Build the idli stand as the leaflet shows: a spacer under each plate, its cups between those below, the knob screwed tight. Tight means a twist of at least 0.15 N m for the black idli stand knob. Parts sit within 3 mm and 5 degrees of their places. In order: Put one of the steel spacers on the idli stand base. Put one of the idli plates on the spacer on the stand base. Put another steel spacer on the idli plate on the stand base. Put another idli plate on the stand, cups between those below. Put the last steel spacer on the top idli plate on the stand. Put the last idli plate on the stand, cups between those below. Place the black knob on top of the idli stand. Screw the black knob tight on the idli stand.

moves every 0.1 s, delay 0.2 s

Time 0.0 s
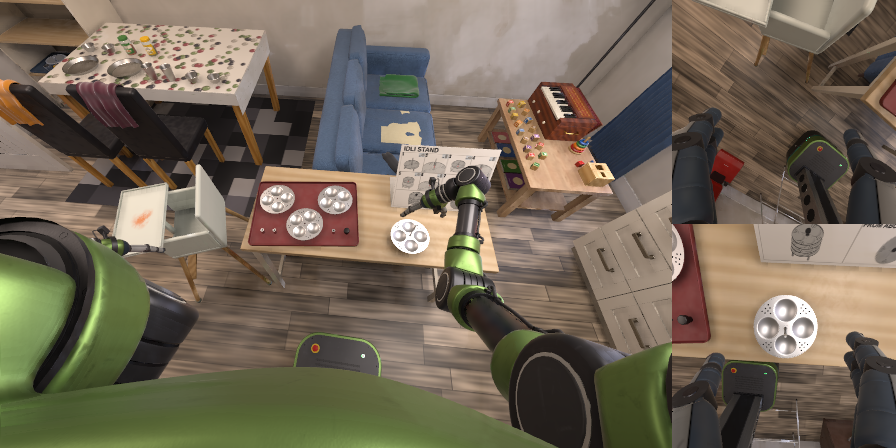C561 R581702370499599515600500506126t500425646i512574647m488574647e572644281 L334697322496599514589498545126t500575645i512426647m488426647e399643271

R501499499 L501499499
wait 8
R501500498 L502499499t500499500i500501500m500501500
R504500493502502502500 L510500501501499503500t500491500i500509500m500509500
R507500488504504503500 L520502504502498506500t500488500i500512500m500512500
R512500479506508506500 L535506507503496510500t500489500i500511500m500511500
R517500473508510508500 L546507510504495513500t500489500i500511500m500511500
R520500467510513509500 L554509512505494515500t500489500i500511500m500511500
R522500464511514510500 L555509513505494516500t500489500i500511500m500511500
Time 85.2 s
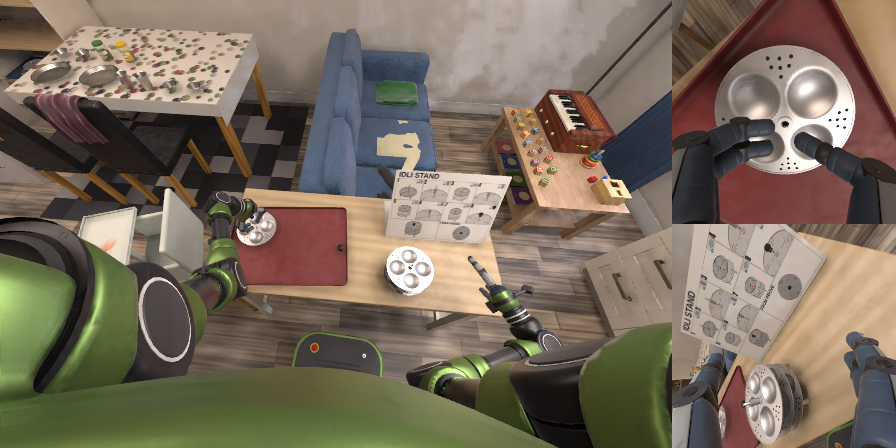C561 R617701310492557582555571456126t500425646i512574647m488574647e552658234 L412735376500600500571500570018t500518629i512483631m488483630e430649289

L500509499
L500508499
L500505499
hold
L500502498
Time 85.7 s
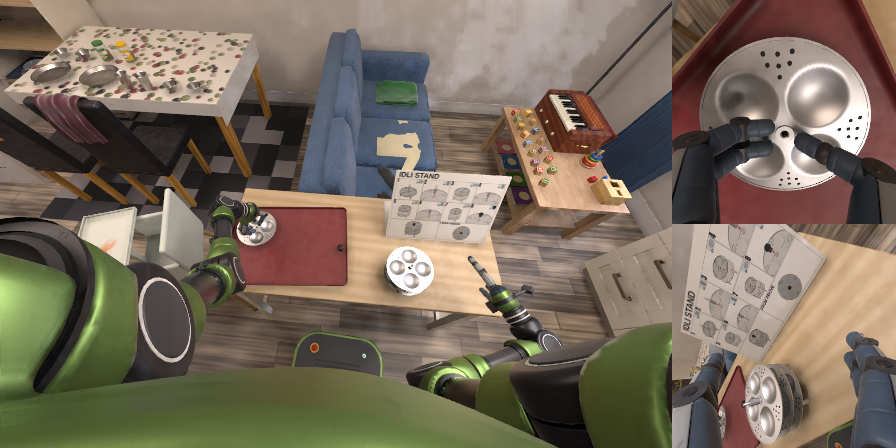C561 R617701310492557582555571456126t500425646i512574647m488574647e552658234 L412741376500600500571500570018t500518629i512483631m488483630e429647291

Lt500497501i500504500m500504500
Lt500496501i500505500m500505500
Li500505500
Lt500496501i500505500m500505500
Lt500496501i500505500m500505500
Li500505500m500500501
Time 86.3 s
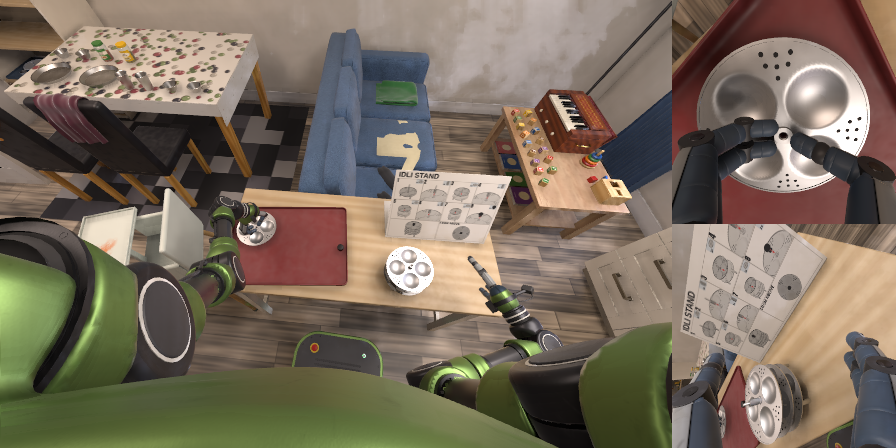C561 R617702310492557582555571456126t500425646i512574647m488574647e552658234 L412741376500600500571500570010t500514628i512487631m488487630e429647292

Lt500496501i500501500m500499500
Lt500497498i500504498m500504498
Lt500492494i500508495m500508495
Lt500489491i500512492m500512493
Li500511493m500511494
hold
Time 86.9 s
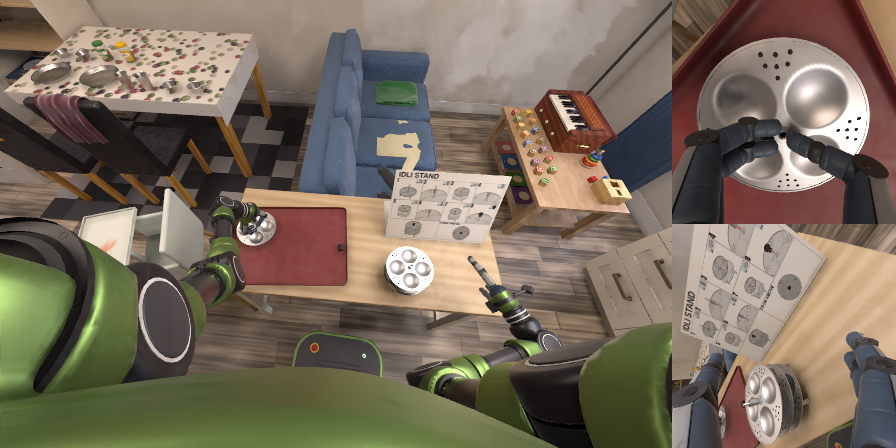C561 R617702310492557582555571456126t500425646i512574647m488574647e552658234 L412741376499600500571500570005t500511629i512490631m488488631e429647292

hold
L500497498
L500493498
L500488499
L500484499
L505478497500501500500
L512473495500502500500
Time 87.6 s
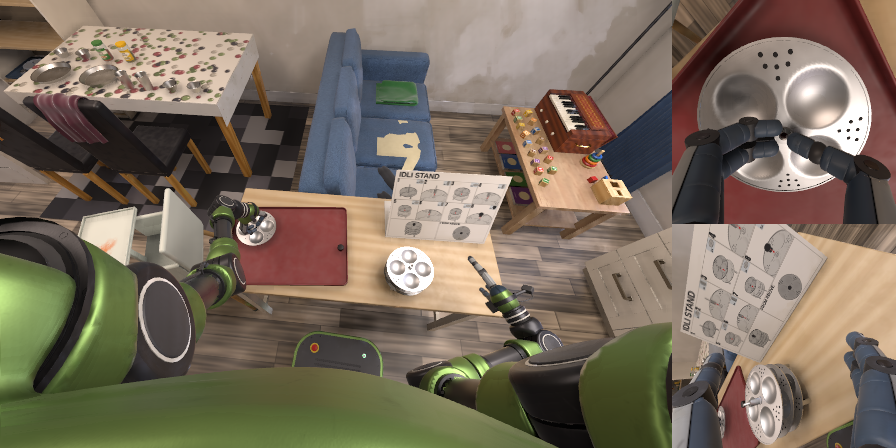C561 R617701310492557582555571456126t500425646i512574647m488574647e552658233 L412739376499600500571500570005t500512628i512490631m488488631e430648290

L528474490500505500500
L544480484500508500500
L556485480500510500500
L560487478500511500500
L561488478500511499500
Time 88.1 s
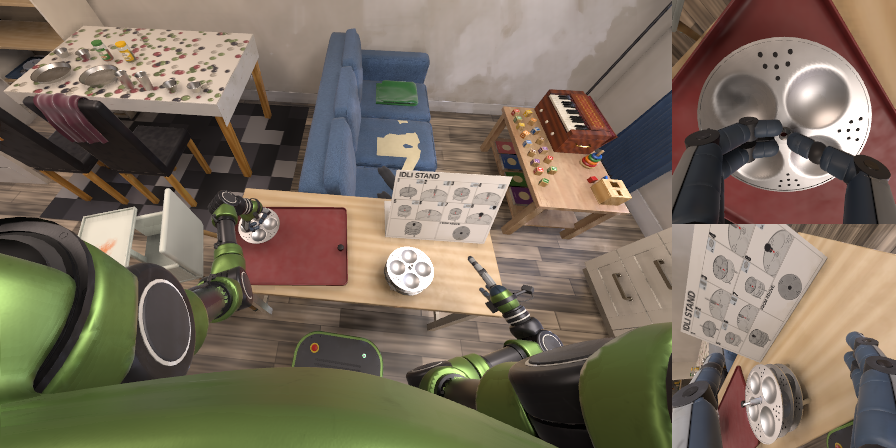C561 R617701310492557582555571456126t500425646i512574647m488574647e552658234 L418730374499600500574500568005t500512628i512490631m488488631e435652282

L561488478500511499500
L561488479500511499500
L560489479500511499500
L557489479499511499500
L552490481499510500500
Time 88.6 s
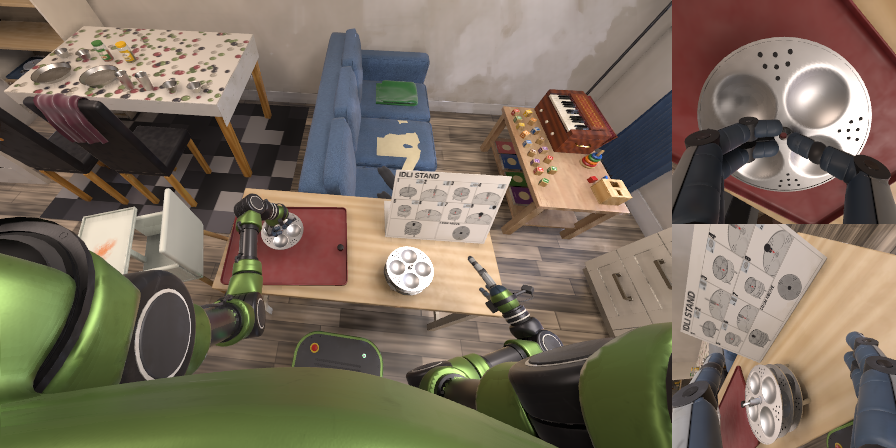C561 R617701310492557582555571456126t500425646i512574647m488574647e552658234 L447725364499600501585500553005t500512628i512490631m488488631e444656270

L542492485500508500500
L533493488500506499500
L528494489500505499500
L529493489500505499500
L537492486500507499500
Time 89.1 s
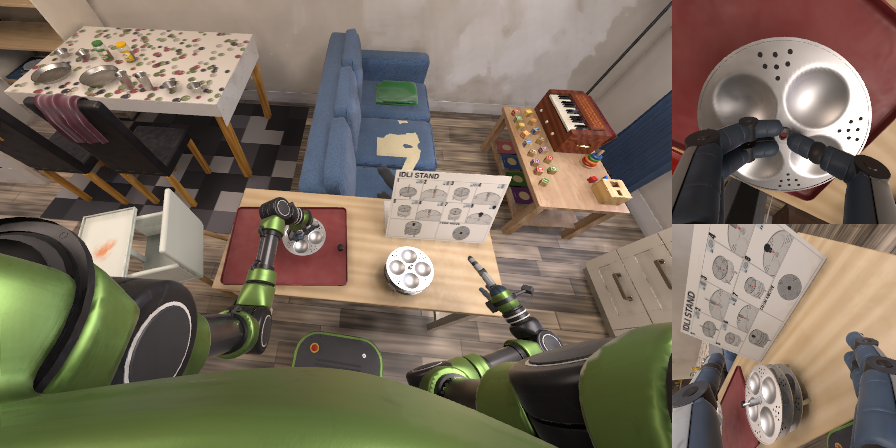C561 R617702310492557582555571456126t500425646i512574647m488574647e552658234 L469721357499600500591501541005t500512628i512490631m488488631e447657264

L546489484500508499500
L554486481500510500500
L557484480500510500500
L556483480500510499500
L551484481500509499500
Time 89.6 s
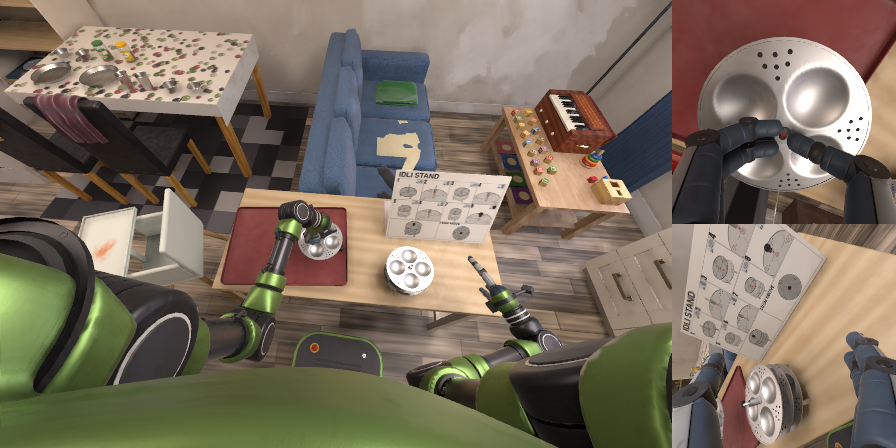C561 R617701310492557582555571456126t500425646i512574647m488574647e552658234 L486717351499600500595501531005t500512628i512490631m488488631e449658262

L541486485500508499500
L532489488499506499500
L526490490499505499500
L527490489500505499500
L535488487500507500500
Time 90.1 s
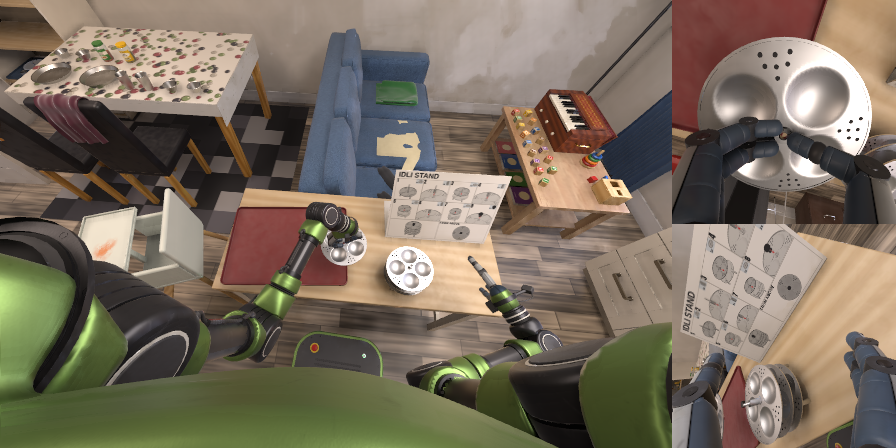C561 R617702310492557582555571456126t500425646i512574647m488574647e551658234 L507711344499600500598501518005t500512628i512490631m488488631e452657263

L545487484500508500500
L553487481500510500500
L558488479500511499500
L560490478500511499500
L561492478500511499500
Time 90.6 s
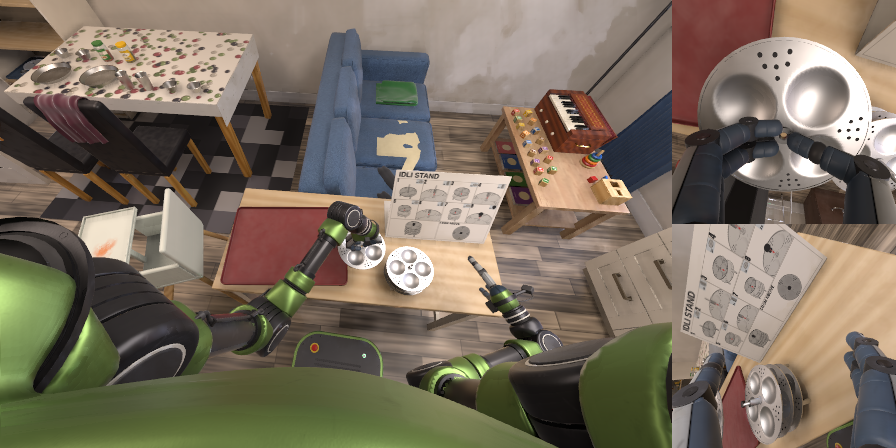C561 R617702310492557582555571456126t500425646i512574647m488574647e552658234 L525706338499600500600501507005t500512628i512490631m488488631e457656266

L561495478500511499500
L560496479500511499500
L554498480499510499500
L546499483499509499500
L533502487500506499500
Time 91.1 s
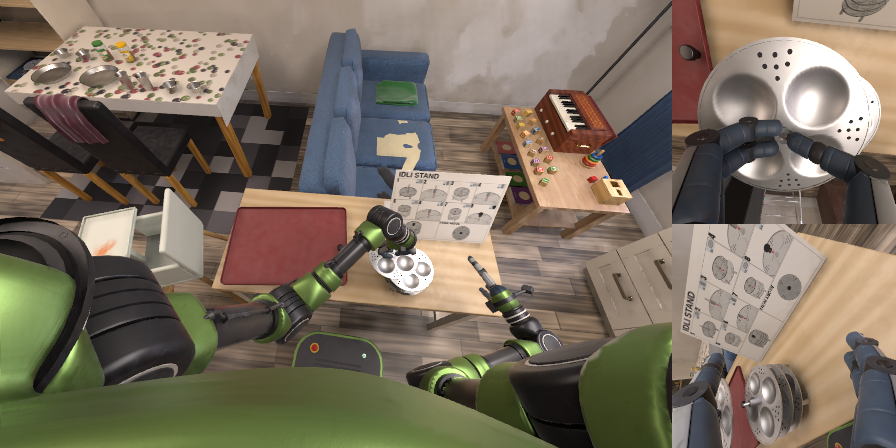C561 R617702310492557582555571456126t500425646i512574647m488574647e551658234 L549704330499600500600501492005t500512628i512490631m488488631e470652272

L522506491500504499500
L511510495
L504512497500501500500
L500509499
hold
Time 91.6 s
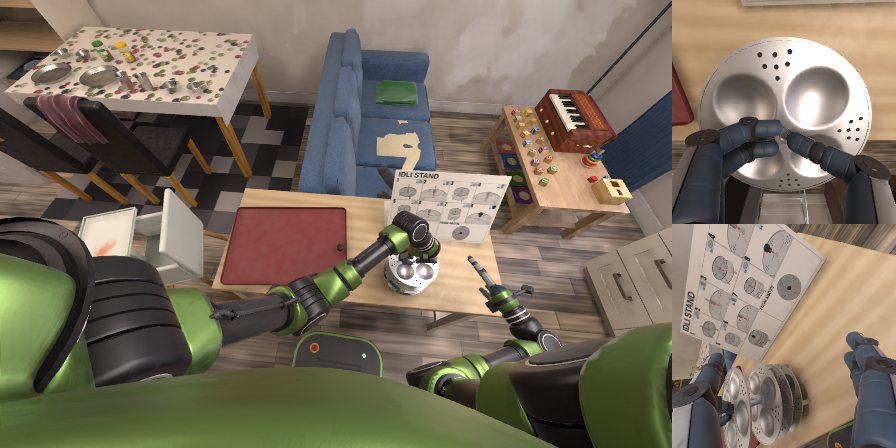C561 R617702310492557582555571456126t500425646i512574647m488574647e551658234 L566706323500600500598500481005t500512628i512490631m488488631e479648276

L499500499
Li500511492m500510495
hold
hold
L499501500500501499500
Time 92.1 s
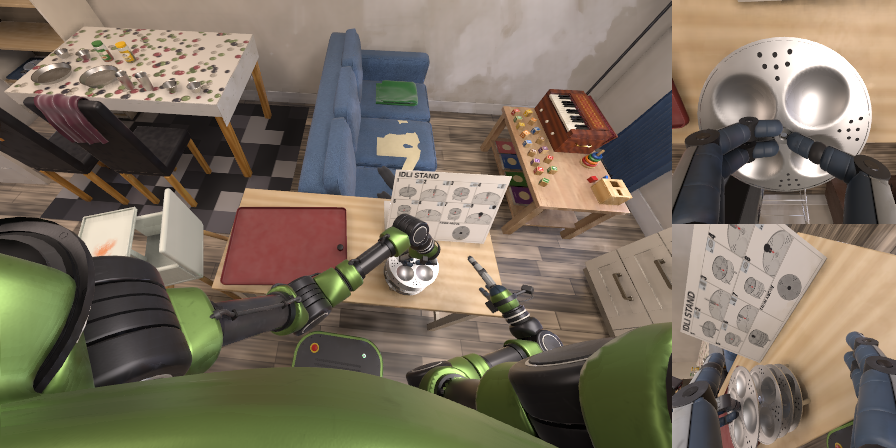C561 R617702310492557582555571456126t500425646i512574647m488574647e551658234 L567709323499600500598501481005t500512628i512490631m488488631e480648276

L499504501500502499500
L499507501
L499508500
hold
hold
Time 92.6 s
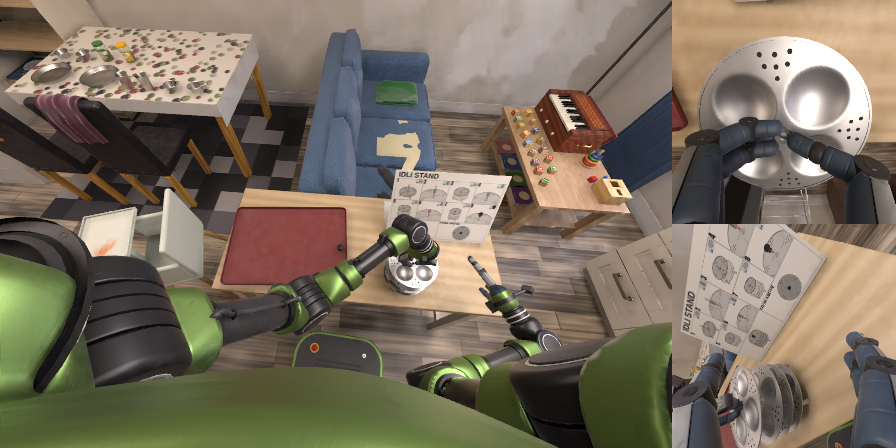C561 R617702310492557582555571456126t500425646i512574647m488574647e551658234 L567710324500600500598500479005t500512628i512490631m488488631e480648276

hold
L498501499500500501500
L498503499
L499505499
L499505500t500491495i500509495m500508497
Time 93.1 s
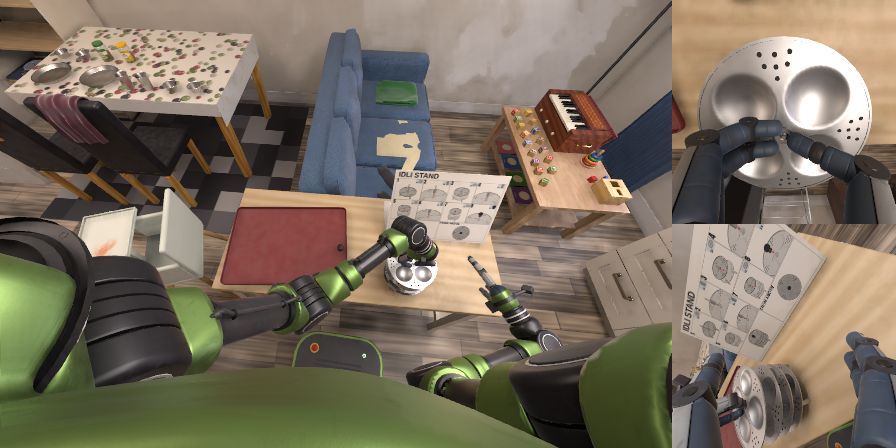C561 R617702310492557582555571456126t500425646i512574647m488574647e551658234 L567712324500600499598500479005t500512628i512490631m488488631e480648276

L499503499t500497498i500503498m500503499
Lt500501500i500499500m500499500
Lt500502500i500498500m500498500
Lt500504500i500496500m500496500
Lt500505500i500495500m500495500
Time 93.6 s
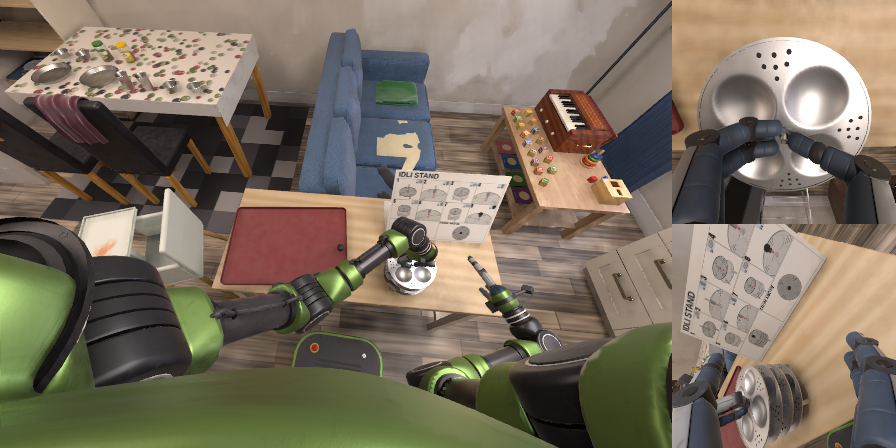C561 R617702310492557582555571456126t500425646i512574647m488574647e551658234 L567714324499600500598501479006t500512628i512490631m488488631e481648276

Lt500510501i500490500m500491500
Lt500511501m500491499
Lt500510501m500492499
Lt500507501m500496500
L499500500t500505501m500500501
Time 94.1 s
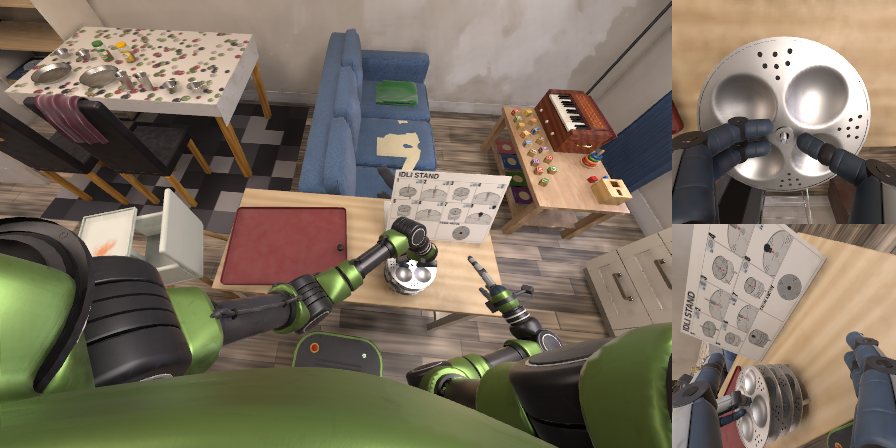C561 R617702310492557582555571456126t500425646i512574647m488574647e551658234 L567714324499600500598501479026t500522629i512480631m488479630e481648276

Lt500501500i500501500m500501500
Lt500495499i500503499m500503499
Lt500490497i500506498m500505498
L499500499t500488495i500507497m500507497
Lt500492497i500505498m500506498
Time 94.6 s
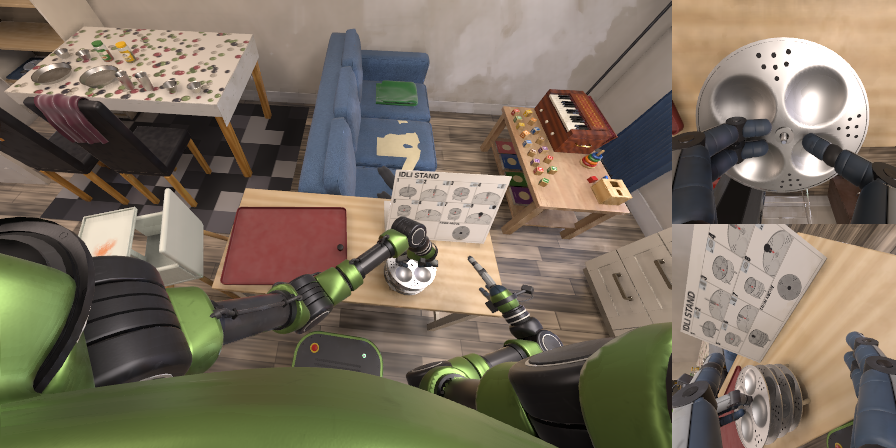C561 R617702310492557582555571456126t500425646i512574647m488574647e551658234 L567714324499600499598501479030t500526629i512480630m488478630e481648277

Lt500504503i500495502m500497502
L499493499
L499485499t500505504i500495502m500496502
L492477502501503500500t500510502i500490501m500491501
L481473507501508501500t500509500i500491500m500491500
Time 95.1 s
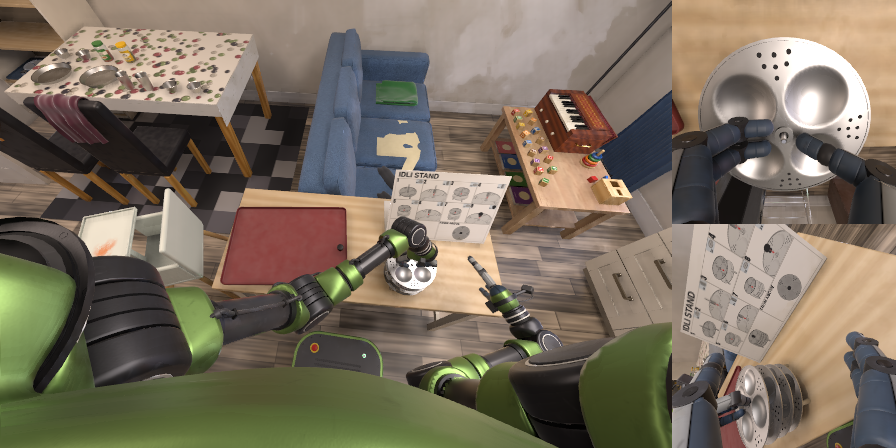C561 R617702310492557582555571456126t500425646i512574647m488574647e551658234 L567713324499600499598501479021t500520628i512482630m488481630e481648276

L468474513502513502500i500492500
L459478517502518502500
L455485519502520503500t500501500
L456491518502519503500
L463494515501516502500
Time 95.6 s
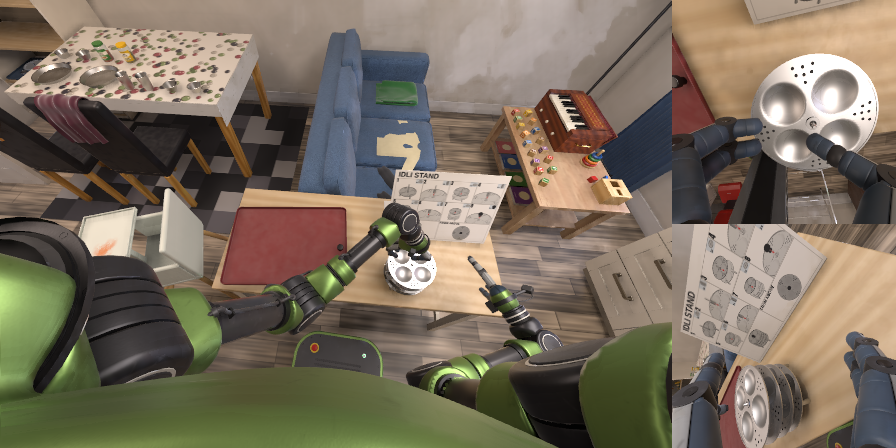C561 R617702310492557582555571456126t500425646i512574647m488574647e551658234 L558703328498600502594503466041t500530629i512472631m488471630e476649277

L471497511501512502500
L476499510501510502500
L476500510501511502500
L471500512501513502500
L466501514501515502500
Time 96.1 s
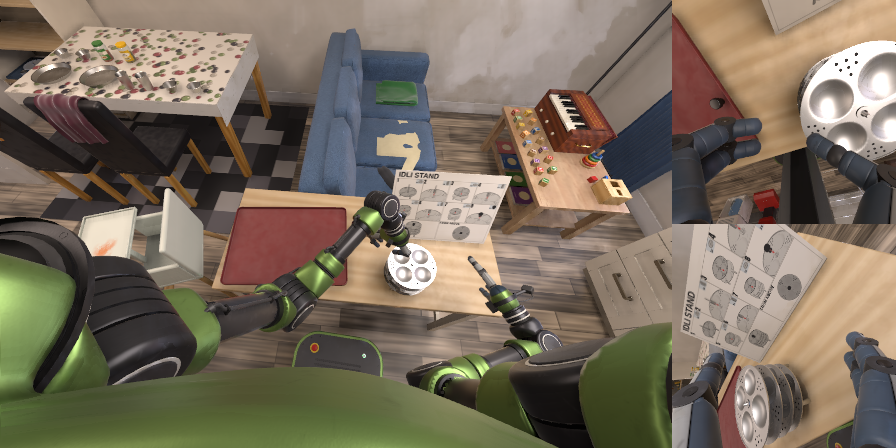C561 R617702310492557582555571456126t500425646i512574647m488574647e551658234 L542701334496600505583506445042t500530629i512471631m488471630e471651278

L466502514502514502500
L470503511502512502500
L475504509501511502500
L476506509501510502500
L473514511501512502500
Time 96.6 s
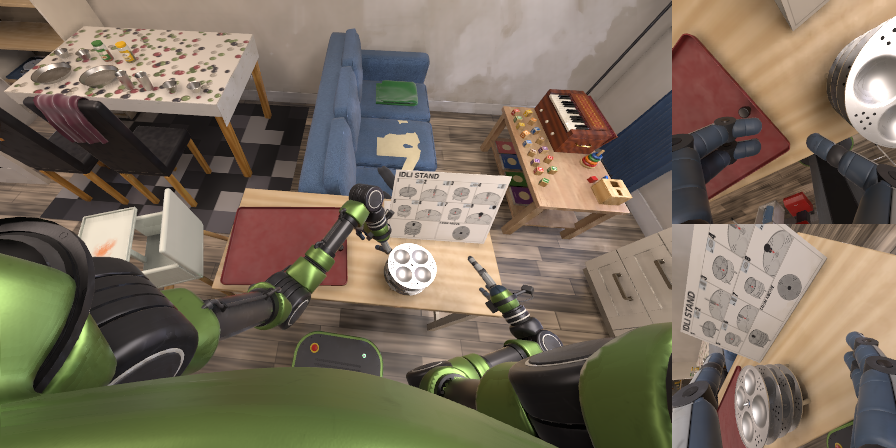C561 R617702310492557582555571456126t500425646i512574647m488574647e551658234 L529702340495600508570509430042t500530629i512471631m488471630e468651279

L467524513502514502500
L463536514502516502500
L462544515502516502500
L465547513501514502500
L470545512501512501500
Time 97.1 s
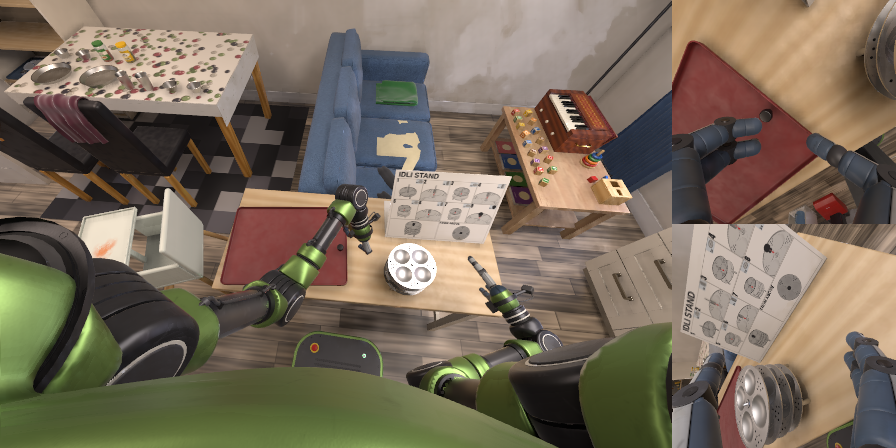C561 R617702310492557582555571456126t500425646i512574647m488574647e551658234 L517710346494599511555513417042t500530629i512471631m488471630e464651281

L476538509502510501500
L482528507502508501500
L489517503
L494508501
L497502499500501500500
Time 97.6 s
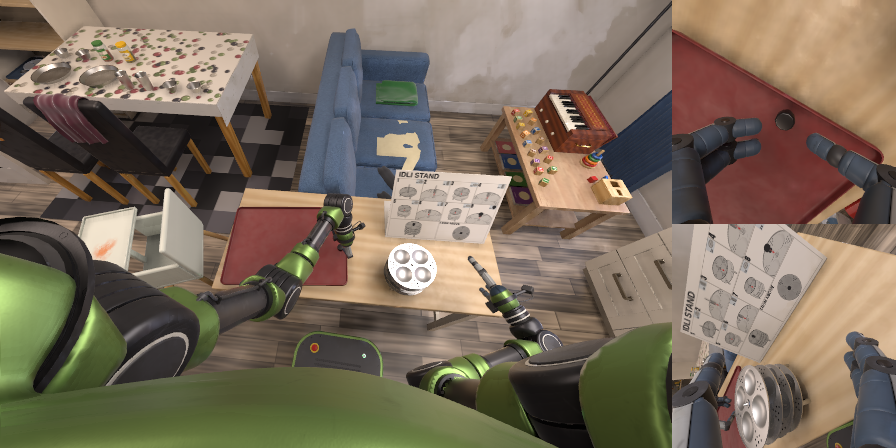C561 R617702310492557582555571456126t500425646i512574647m488574647e551658234 L504729351494599514538515409042t500530629i512471631m488471630e463650284

hold
hold
L500499500
hold
L500501499
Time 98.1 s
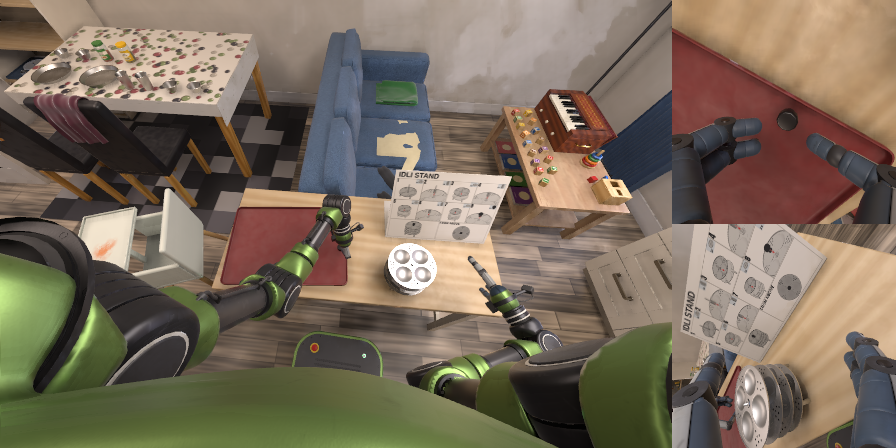C561 R617702310492557582555571456126t500425646i512574647m488574647e551658234 L503730352495599514537515408042t500530629i512471631m488471630e463650285

L500507499
L500513500
L500517500
L500517500
L499514500
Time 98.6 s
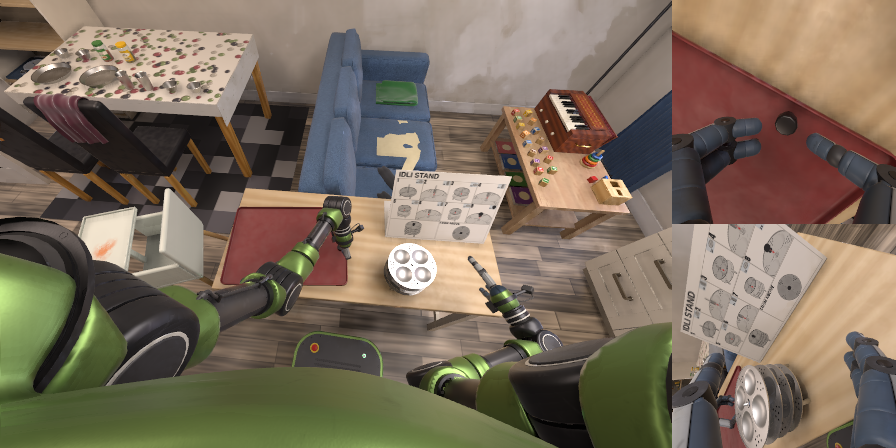C561 R617702310492557582555571456126t500425646i512574647m488574647e551658234 L503733352494599514537515408042t500530629i512471631m488471630e463650286

L499512499
L499511499
L499510499
hold
hold
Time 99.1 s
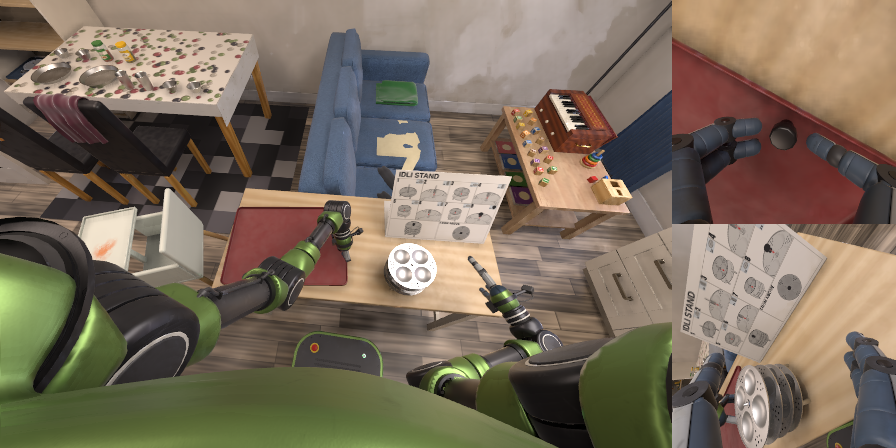C561 R617702310492557582555571456126t500425646i512574647m488574647e551658234 L504740352494599514537515408042t500530629i512471631m488471630e465648288

hold
Lt500495500i500505500m500505500
hold
Lt500495500i500505500m500505500
Lt500495500i500505500m500505500
Lt500495500i500505500m500505500
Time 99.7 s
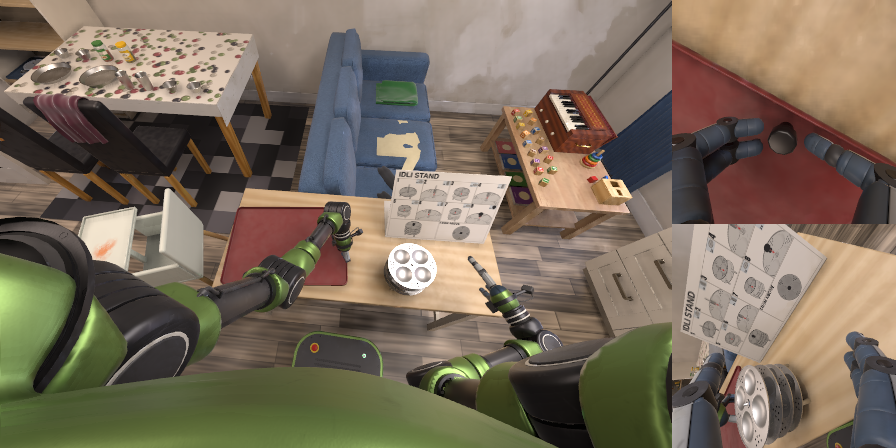C561 R617702310492557582555571456126t500425646i512574647m488574647e551658234 L503741352494599514537515408036t500527629i512474631m488474630e465648289

Lt500495500i500505500m500505500
Lt500495500i500505500m500505500
Lt500495500i500505500m500505500
Lt500498500i500505500m500505500
Lt500497498i500502499m500502499
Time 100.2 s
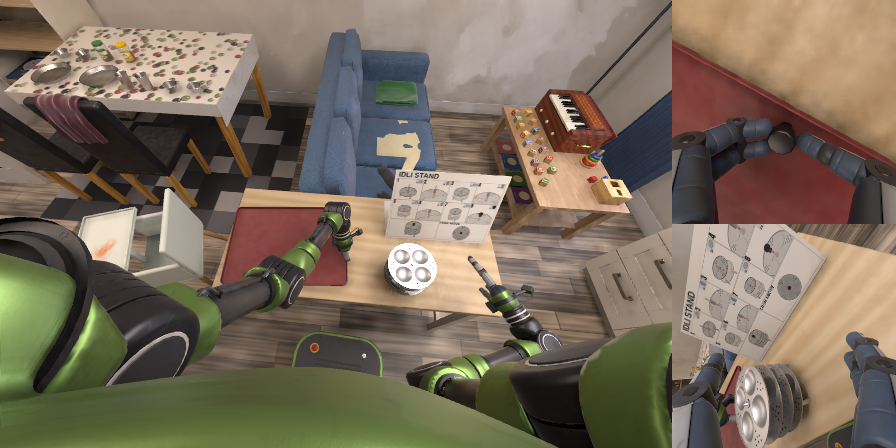C561 R617702310492557582555571456126t500425646i512574647m488574647e551658234 L503741352494599514537515408024t500521629i512480631m488480630e465648289

Lt500492495i500505497m500505497
Lt500487492i500508495m500508495
Lt500487492i500509495m500510495
Lt500487493i500510495m500511495
Lt500489494
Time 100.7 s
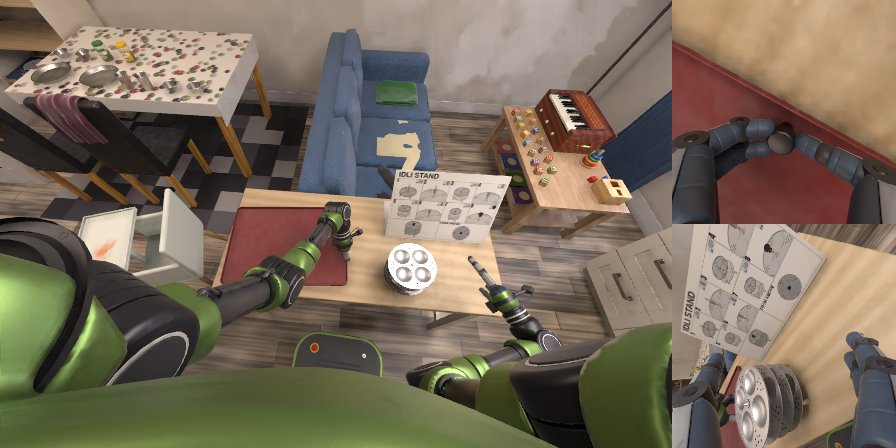C561 R617702310492557582555571456126t500425646i512574647m488574647e551658234 L503741352494599514537515408018t500517628i512483631m488482630e465648289

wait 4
L500500500
hold
hold
hold
R499498499 L499498499
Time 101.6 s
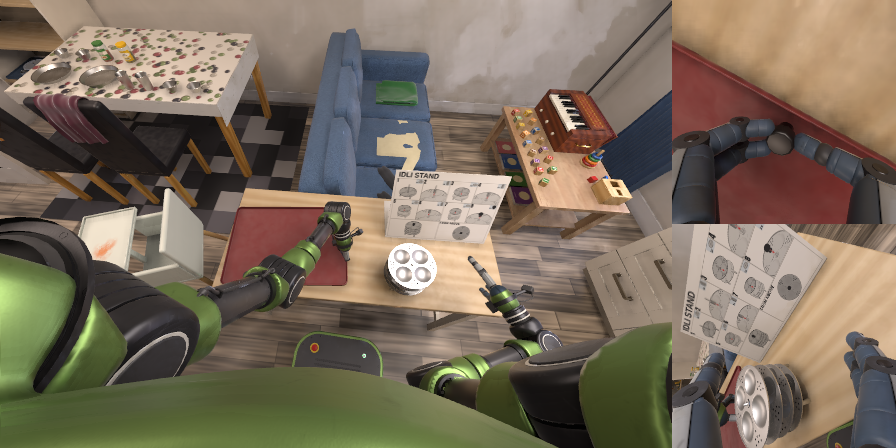C561 R617702310492557582555571456126t500425646i512574647m488574647e551658234 L504741352494599514537515408018t500517627i512483631m488481631e465648289

R499493499e500494500 L499493499e501494501
R499485499e500486500 L499485499t500490496m500512494e501485501
R499478499e501478500 L499478499e501477501
R499476499e501476500 L499476499e501475502
R499480499e501480500 L499481499e501479502
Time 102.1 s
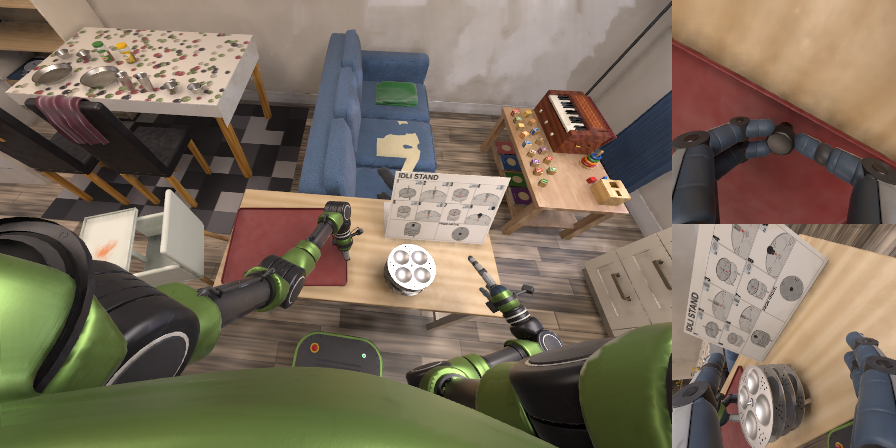C561 R617701310492557582555571456126t500425646i512574647m488574647e551659234 L504741352494599514537515408018t500517628i512483631m488482631e465649289

hold
hold
hold
L500498499
hold
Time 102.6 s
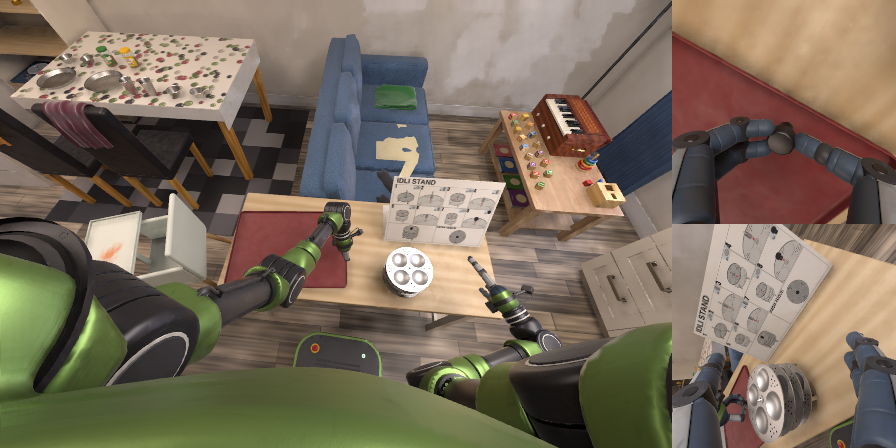C561 R617702310492557582555571456126t500425646i512574647m488574647e551658234 L504741352495599514537515408018t500517628i512483631m488482631e465647290

hold
R498495498501499497500 L499491499
R496490497502497494500 L499482499500499500500
R494484496503496489500 L501474499i500511494m500512493
R492479494503494485500 L505470497500497500500
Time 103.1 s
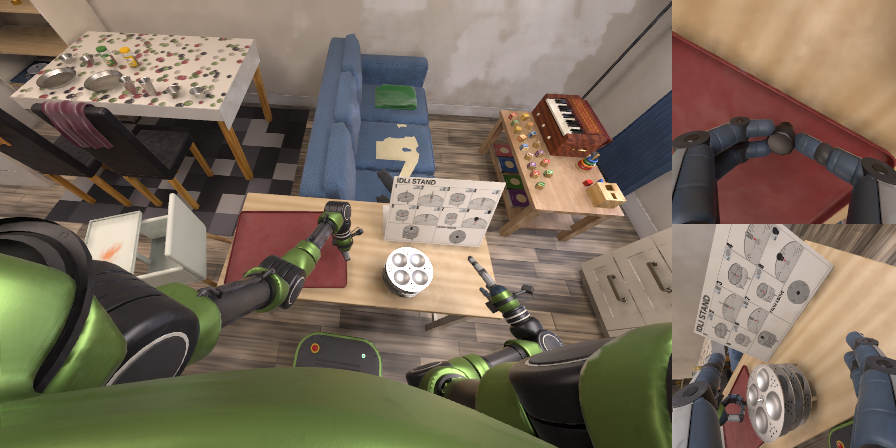C561 R617701310492557582556570457126t500425646i512574647m488574647e551658234 L504740352494599515537516408018t500517628i512483631m488482631e465648289

R490478493504493482500 L513466493500494500500
R490480493505492480500 L522463489500491500500
R490487493505492480500 L531459485500487501500
R491493494505492481500 L537459482500485501500
R492499495504493485500 L540463481500483500500
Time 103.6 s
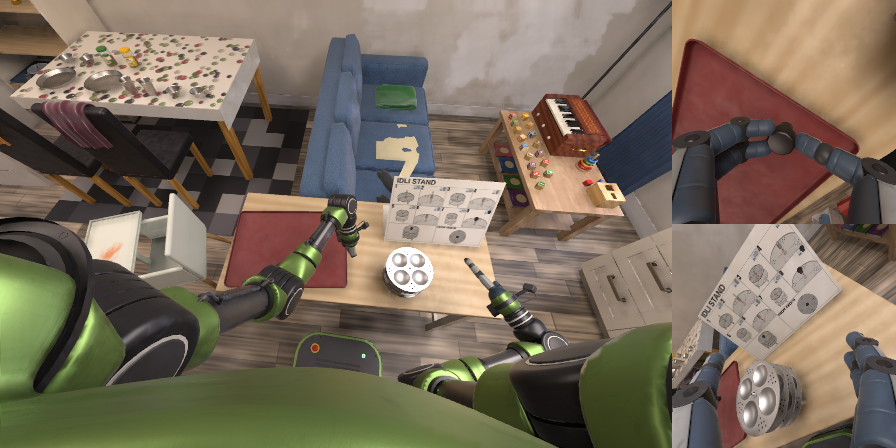C561 R614693308497554584573558465126t500425646i512574647m488574647e547658232 L508727350493599514543516411018t500517628i512483630m488482630e464650284

R494502496503494488500 L539471481500484499500
R494505496502495490500 L532481484500486499500
R494507496503496490500 L526488487500489500500
R493510495503495488500 L523493489500490500500
R492513494504494485500 L524495488500489500500
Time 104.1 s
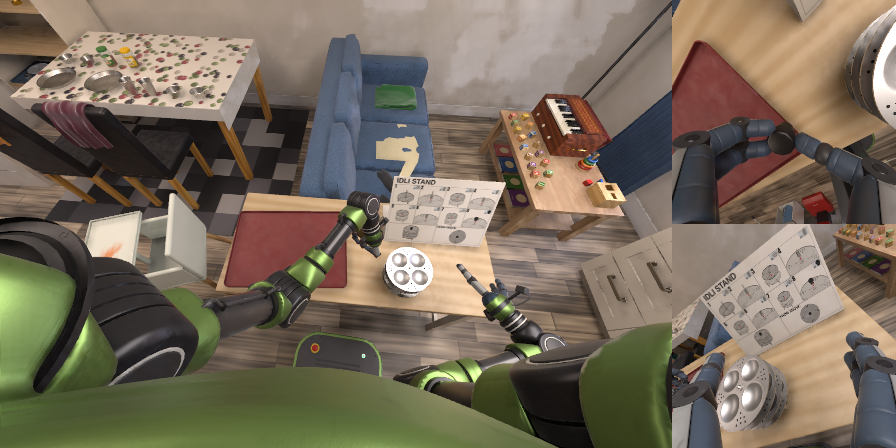C561 R611693306501549587589540477126t500425646i512574647m488574647e544658232 L525712342489599512563516424018t500517628i512483630m488482630e467651280

R492515494504493483500 L530496485500487499500
R492516494504493483500 L534497484500486499500
R493514495503495486500 L532498484500487499500
R494512496502496489500 L526498487500489499500
R494512496502496490500 L523499488500490499500
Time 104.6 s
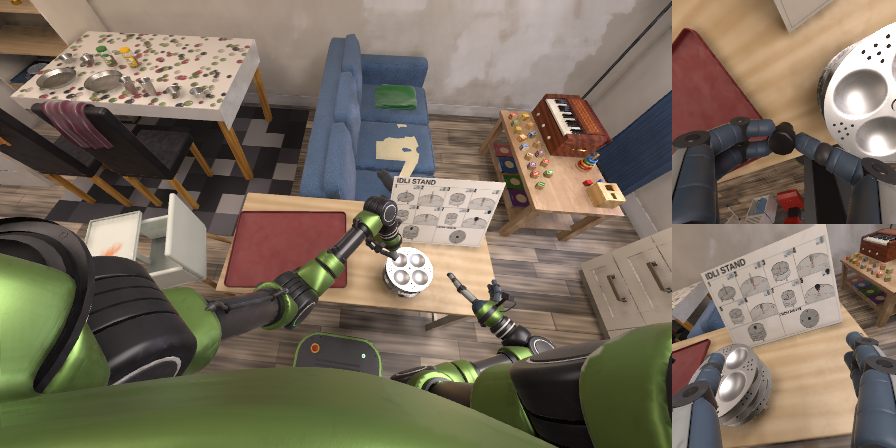C561 R608699304503543590597519487126t500425646i512574647m488574647e542657232 L538711336487599510576516438018t500517628i512483630m488482630e472650279

R494514496502496489500 L524499488500489500500
R492523495503494486500 L531499485500487500500
R491533494504493483500 L538498482500484500500
R491545493505492481500 L542498480500482499500
R491554493505492480500 L540499480500483499500
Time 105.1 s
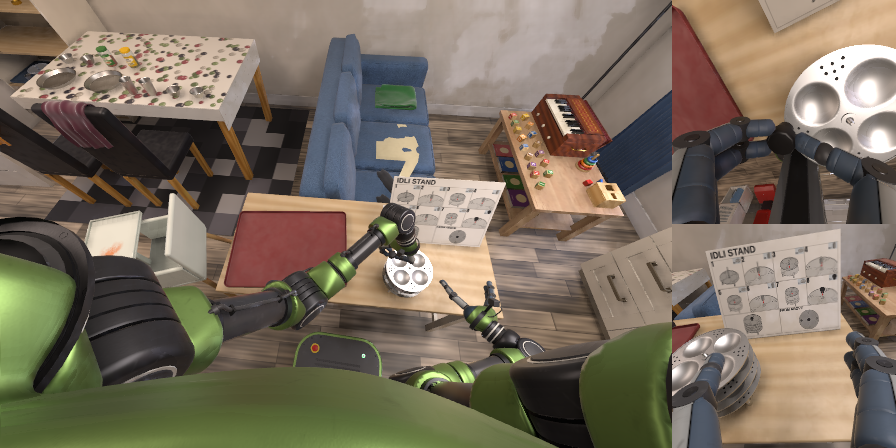C561 R606707303504538592600501495126t500425646i512574647m488574647e541657232 L551710331485599507586516452018t500517628i512483630m488482630e478648279

R491556493504493481500 L532501484501486499500
R491553494503493483500 L523504488501490499500
R492542495502495487500 L513508493
R494530496501496490500 L505511496500497500500
R496516498 L500509498500499500500
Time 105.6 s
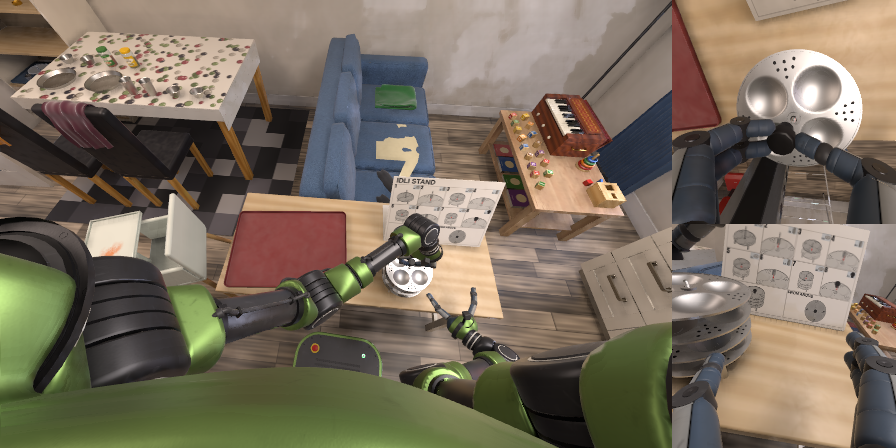C561 R602730300503530595596474505126t500425646i512574647m488574647e547658233 L566711324484599504595516472018t500517628i512483630m488482630e486645278

R498507499
hold
hold
Lt500490496
R499499500
R497499505 L500501500
